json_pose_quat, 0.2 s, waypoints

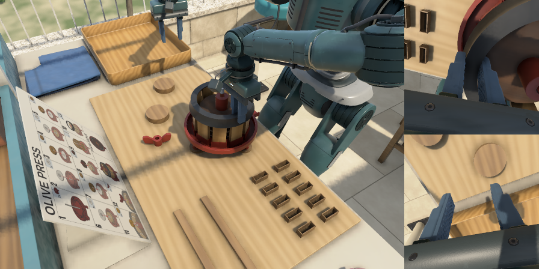R 390 -331 222, 0 0 -100, 98 -18 0, 47. L 393 69 170, 0 9 -100, -1 -100 -9, 17. Base. Camera 768 525 694, -35 -61 -71, -86 51 -1
{"right": {"position": [0.390, -0.331, 0.222], "rotation": [0.000, -0.767, -0.642, -0.002], "gripper": 0.047}, "left": {"position": [0.393, 0.069, 0.170], "rotation": [0.045, -0.999, 0.005, 0.000], "gripper": 0.017}, "base": [0.000, 0.000, 0.000]}

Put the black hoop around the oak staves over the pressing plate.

{"right": {"position": [0.390, -0.331, 0.221]}, "left": {"position": [0.393, 0.071, 0.163], "rotation": [0.047, -0.999, 0.005, 0.001], "gripper": 0.016}}
